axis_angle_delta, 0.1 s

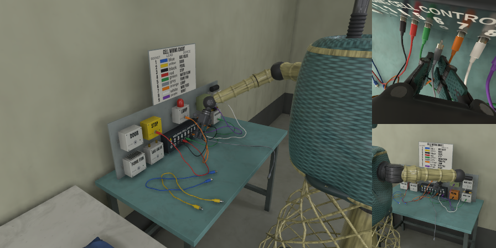R 800 -191 69, 8 42 -90, 3 -91 -42, 14. Base. Camera -26 971 775, 58 -71 -40, -79 -61 -3

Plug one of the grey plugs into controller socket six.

position: 0.7 0.3 -0.5; rotation: -0.34 -0.93 0.09 0.6; gripper: 0.0
base: 0.0 0.0 0.0
